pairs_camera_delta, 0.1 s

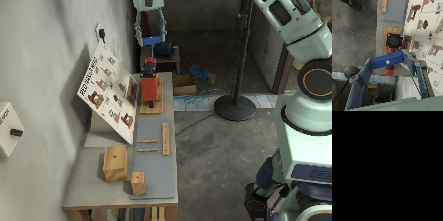R -57 -281 1053, 5 76 64, -93 27 -25, 75. Base. Camera 783, -4 -77 -64

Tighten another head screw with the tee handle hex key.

position x=+0 y=+0 z=+0 rotation rx=+0.0 ry=+0.1 rz=+0.1 grip=-10 | base forward=+0 left=+0 turn_left=+0.0
